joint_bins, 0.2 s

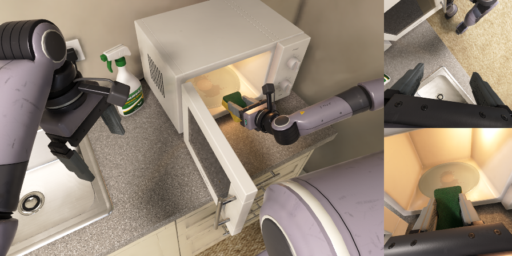R joints 111 41 -123 120 21 -67 -73, 559 -183 135, 92 0 -39, 0 -100 1, 45. L joints 141 35 -113 71 137 -113 81, 414 242 360, -13 -11 -98, -67 75 1, 94. Torso joints 386. Camera 94 226 767, 55 -29 -78, -47 -88 0

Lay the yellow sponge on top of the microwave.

153 131 134 130 160 133 111 118 128 128 128 128 128 128 128 254 128
